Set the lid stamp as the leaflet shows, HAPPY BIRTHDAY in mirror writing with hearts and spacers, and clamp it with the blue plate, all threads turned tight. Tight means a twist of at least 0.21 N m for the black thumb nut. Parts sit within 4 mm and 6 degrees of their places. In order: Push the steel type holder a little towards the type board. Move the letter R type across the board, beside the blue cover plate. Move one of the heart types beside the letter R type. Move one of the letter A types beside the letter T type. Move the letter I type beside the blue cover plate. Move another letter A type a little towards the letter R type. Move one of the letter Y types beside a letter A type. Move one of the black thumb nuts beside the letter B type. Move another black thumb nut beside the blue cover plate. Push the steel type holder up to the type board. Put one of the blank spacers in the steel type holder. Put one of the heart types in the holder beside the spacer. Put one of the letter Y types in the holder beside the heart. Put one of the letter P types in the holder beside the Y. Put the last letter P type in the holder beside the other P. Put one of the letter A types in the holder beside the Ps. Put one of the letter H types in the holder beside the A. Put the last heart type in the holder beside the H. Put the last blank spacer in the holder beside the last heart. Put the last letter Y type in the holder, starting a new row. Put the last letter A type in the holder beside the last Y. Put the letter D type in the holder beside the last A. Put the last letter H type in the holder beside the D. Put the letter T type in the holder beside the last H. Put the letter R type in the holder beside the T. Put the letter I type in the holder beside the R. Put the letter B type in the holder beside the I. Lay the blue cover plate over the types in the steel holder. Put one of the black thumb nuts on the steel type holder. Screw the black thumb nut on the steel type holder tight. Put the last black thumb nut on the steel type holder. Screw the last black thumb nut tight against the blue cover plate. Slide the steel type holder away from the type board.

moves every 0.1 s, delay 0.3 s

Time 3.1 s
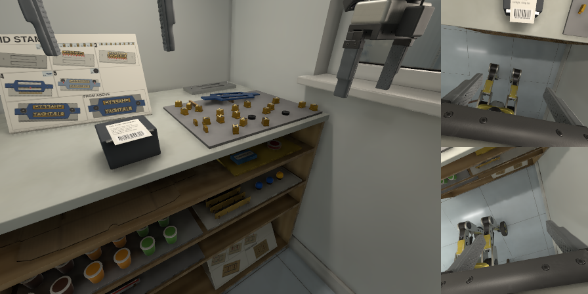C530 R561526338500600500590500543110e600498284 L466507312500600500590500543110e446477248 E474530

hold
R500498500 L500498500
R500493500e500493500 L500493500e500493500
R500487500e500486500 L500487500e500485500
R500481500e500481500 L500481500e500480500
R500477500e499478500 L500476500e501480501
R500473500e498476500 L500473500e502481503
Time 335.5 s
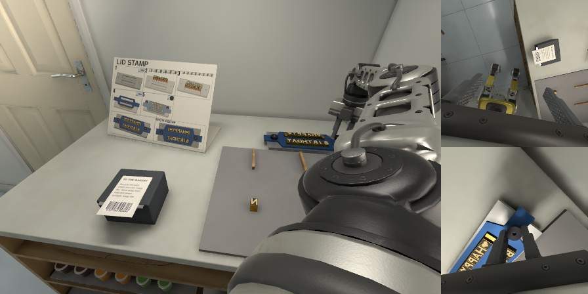C535 R602597396499600499569500428025e574533330 L428506288500600500558500581110e441475221 E445535

hold
R500501499
R500503499
R500504500
R500505500
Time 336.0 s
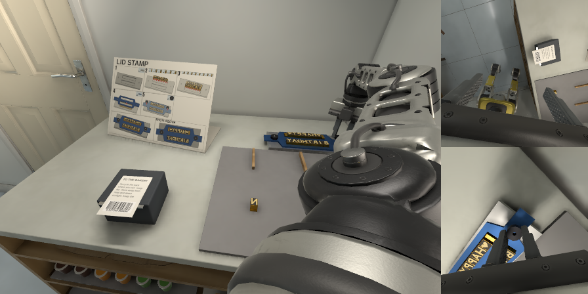C535 R602597396500600499570499429025e574532330 L428506288500600500558500581110e441475221 E445535

R500505500
R500505500
R500505500
R500500500
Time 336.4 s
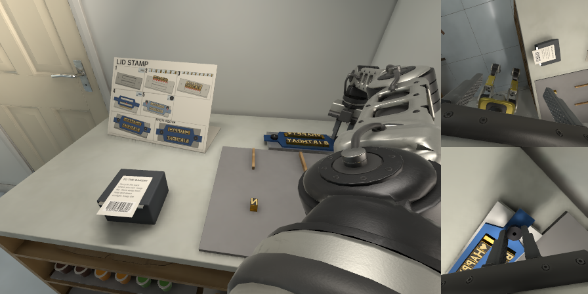C535 R602598396500600499570499429025e574533330 L428506288500600500558500581110e441475221 E445535

hold
hold
hold
hold
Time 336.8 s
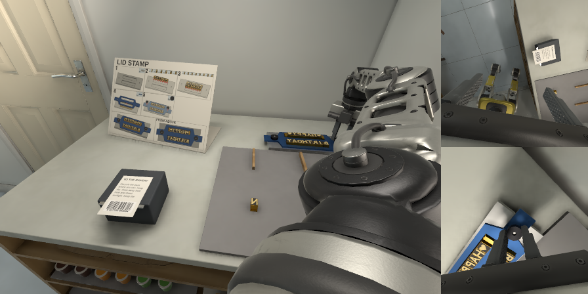C535 R602599396500600500570500429025e574533331 L428506288500600500558500581110e441475221 E445535

hold
R500501500500524500500
R500501500500549500500
R500501500500560500500
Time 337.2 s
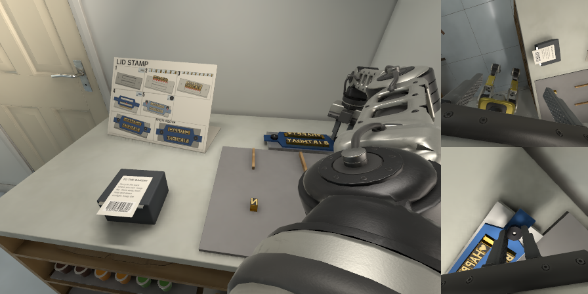C535 R602599396500600500570500429025e574533330 L428506288500600500558500581110e441475221 E445535

R500501500500560500500
R500501500500560500500
R500501500500561500500
R500501499500561500500
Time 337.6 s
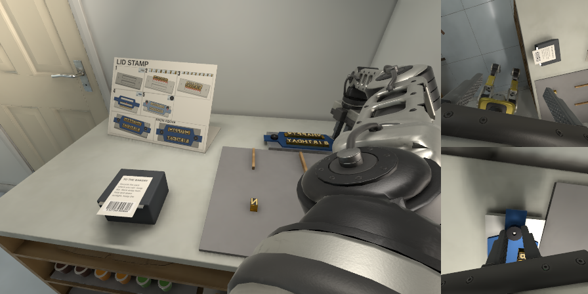C535 R602599396500600500509500400025e574532331 L428506288500600500558500581110e441475221 E445535

R500501499500560500500
R500501499499560500500
R500501499499561500500
R500501499499561500500
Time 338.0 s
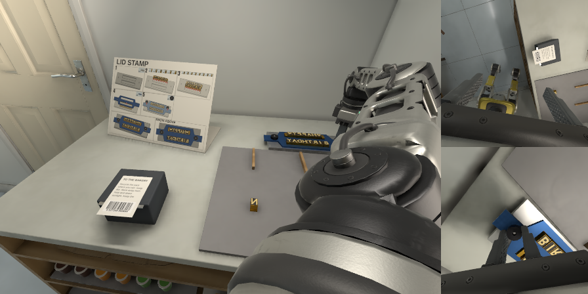C535 R602599396500600500427500431025e574532330 L428506288500600500558500581110e441475221 E445535

R500501499500561500500
R500501499500560500500e502500499
R500501499499560500500
R500501499499561500500
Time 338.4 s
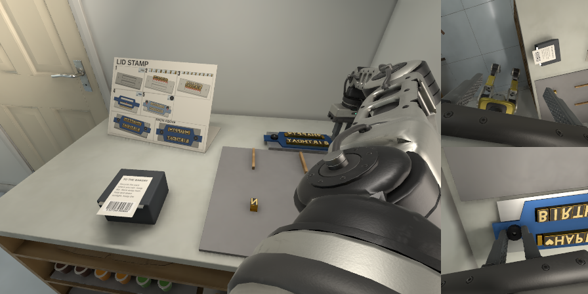C535 R602599396500600500400500503025e573531331 L428506288500600500558500581110e441475221 E445535

R500501499500561500500
R500501499500560500500
R500501499500560500500
R500501500500561500500
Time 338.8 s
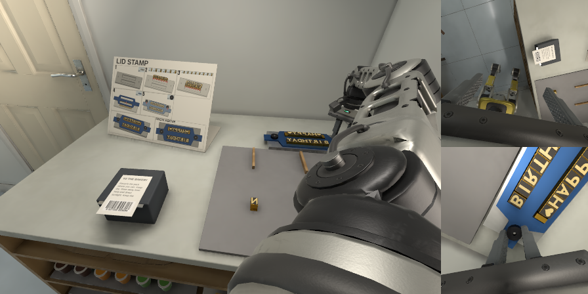C535 R602598396500600500440500580025e573531331 L428505288500600500558500581110e441475221 E445535

R500501500500561501500
R500501500500560501500
R500501500500560500500e502501499
R500501500500561500500
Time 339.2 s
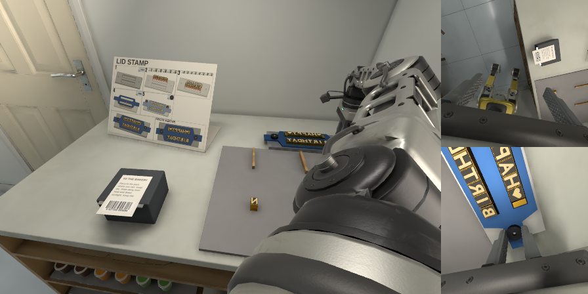C535 R602598396501600500525500597025e573530331 L428505288500600500558500581110e441475221 E445535

R500501500500557500500
R500501500499536500500
R500501500500509500510
R500501500500479500509
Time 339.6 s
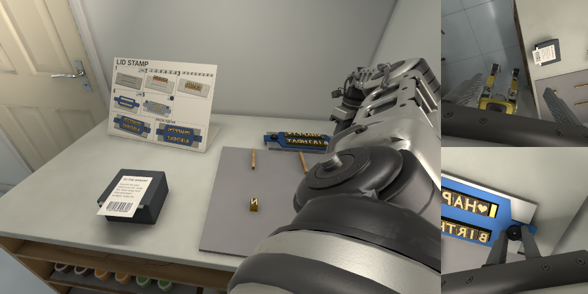C535 R602599396500600500595500531025e573531331 L428506288500600500558500581110e441475221 E445535

R500501500500455500500
R500500500500445500500
R500500500500443500500
R500500500500443500500
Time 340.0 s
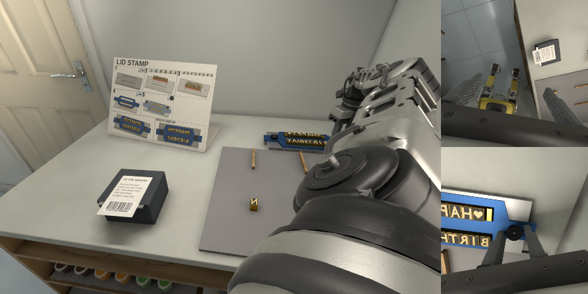C535 R602599396500600500595500532034e573530331 L428506288500600500558500581110e441475221 E445535

R500500500500443500500
R500500500500443500500
R500500500500443500500
R500500500500443500500
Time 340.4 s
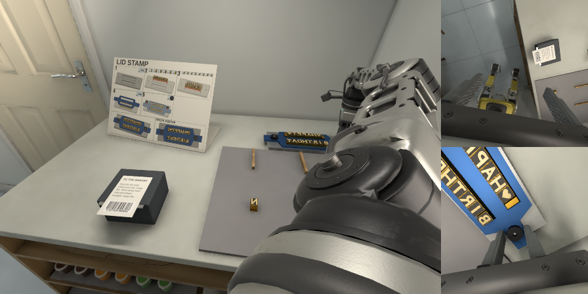C535 R602599396500600500548500588034e573531331 L428506288500600500558500581110e441475221 E445535

R500500500500443500500
R500500500500443500500
R500500500500443500500
R500500500500443500500
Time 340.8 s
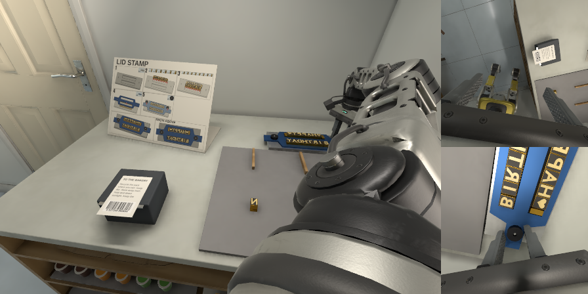C535 R602599396500600500456500590034e573531331 L428506288500600500558500581110e441475221 E445535

R500500500500443500500
R500500500500444500500e503503498
R500500500500444500500
R500500500500443500500
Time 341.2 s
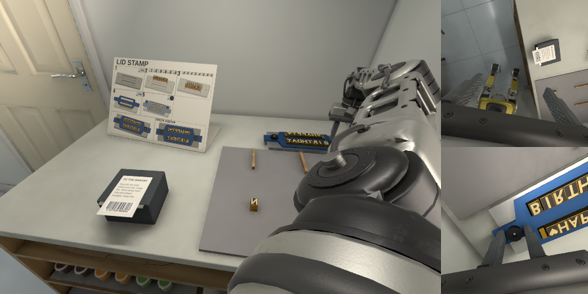C535 R602599396500600500407500537034e573531331 L428506288500600500558500581110e441475221 E445535

R501500500500443500500
R500500500500443500500
R500500500500443500500
R500500500500443500500
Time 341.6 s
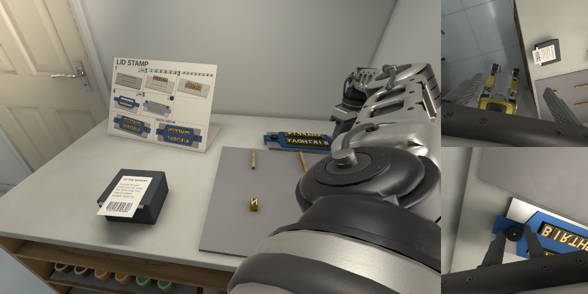C535 R602599396500600500411500455034e574532331 L428506288500600500558500581110e441475221 E445535

R500500500500443500500
R500500500500443500500
R500500500500443500500
R500500500500443500500
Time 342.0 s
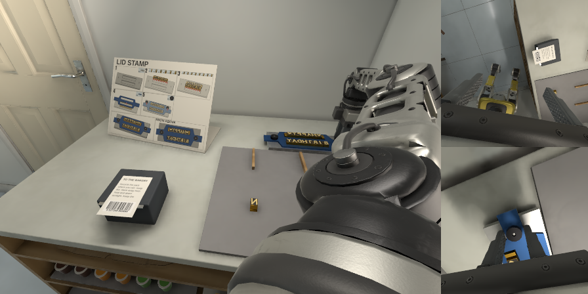C535 R602599396500600500485500401034e574532330 L428506288500600500558500581110e441475221 E445535

R500500500500447500500
R500500500500467500500
R500500500500492500478
R500500500499522500500
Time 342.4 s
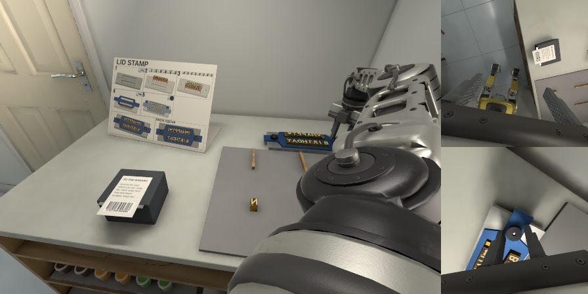C535 R602599396500600500563500423034e574532330 L428506288500600500558500581110e441475221 E445535

R500500500500545500500
R500500500500555500500
R500500500500557500500e501502500
R500500500500557500500
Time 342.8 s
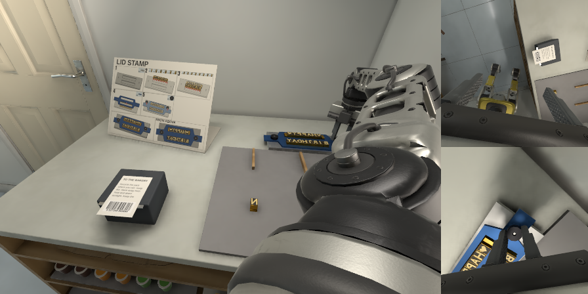C535 R602599396500600500568500426025e574532331 L428506288500600500558500581110e441475221 E445535

R500500500500557500500
R501500500500557500500
R500500499500557500500
R500500499500557500500
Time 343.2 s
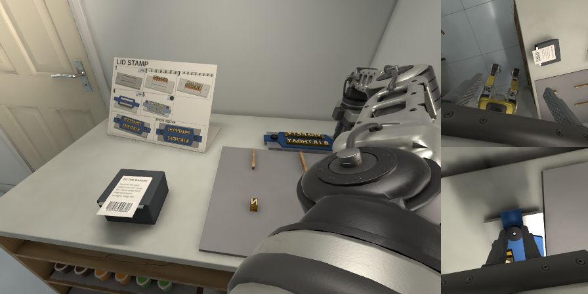C535 R602599396500600500481500402025e574532330 L428506288500600500558500581110e441475221 E445535

R500500499500557500500
R500500499500557500500
R500500499500557500500
R500500499499557500500
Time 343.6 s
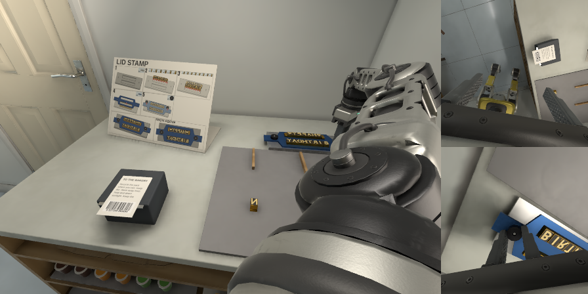C535 R602599396500600500414500449025e574532331 L428506288500600500558500581110e441475221 E445535

R500500499499557501500
R500500499500557500500
R500500499500557500500
R500500499500556500500e502501499
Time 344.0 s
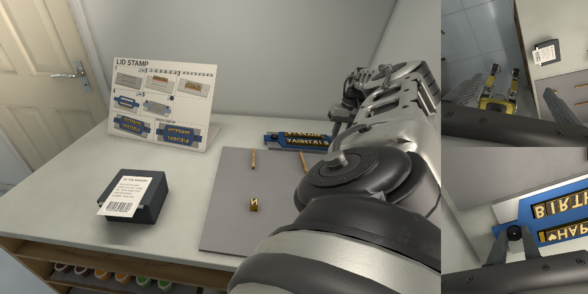C535 R602599396500600500405500531025e573531331 L428506288500600500558500581110e441475221 E445535

R500500499500557500500
R500500499500557500500
R500500499500557500500
R500500500500557500500
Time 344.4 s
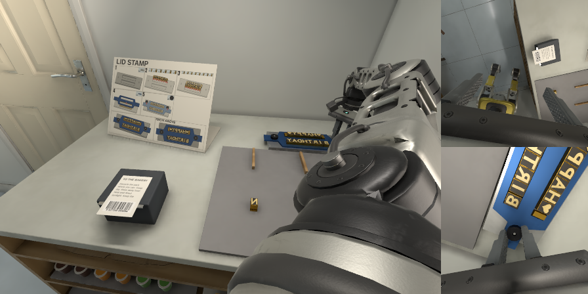C535 R602599396500600500460500591025e573531331 L428505288500600500558500581110e441475221 E445535

R500501500500557501500
R500501500500557500500
R500501500500557500500
R500501500500557500500
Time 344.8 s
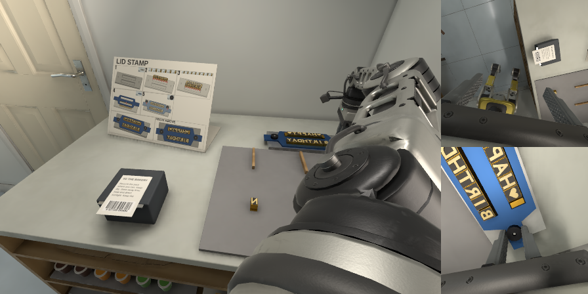C535 R602599396500600500542500591025e573530331 L428505288500600500558500581110e441475221 E445535

R500501500500553500500
R500501500500533500500
R500501500500512500500
hold
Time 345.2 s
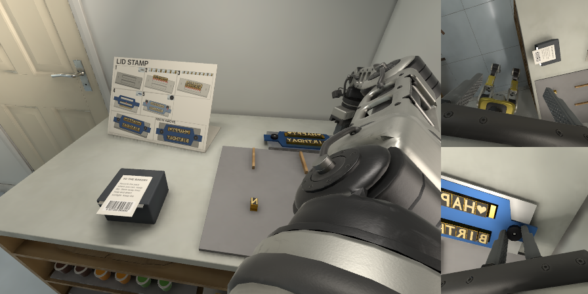C535 R602599396500600500596500529025e572530332 L428505288500600500558500581110e441475221 E445535

hold
R500500500500477500510
R500500500500453500509
R500500500500444500500
